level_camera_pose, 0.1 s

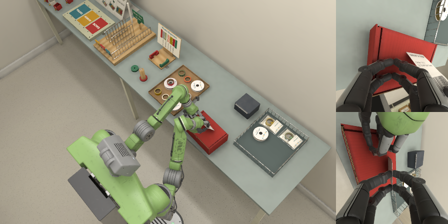R 75 1614 881, 51 77 37, 62 -63 46, 0, tips 18 -5 145, 18 6 146, -18 6 147, -18 -5 147. L 35 1693 955, 37 88 -29, 65 -47 -60, 0, tips 18 9 145, 18 -4 144, -18 -7 143, -18 6 146. Base. Camera 1789, -8 85 52, 100 9 0
R519903470551577537562437546000t500500500i500500500m500500500r500500500 L509923489537588471565453440000t500500500i500500500m500500500r500500500 B500500500

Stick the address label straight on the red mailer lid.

R520899471554575539561434544000t500510496i500485492m500482491r500517491 L509924489537588470565453440001t500498499i500498501m500498501r500497499
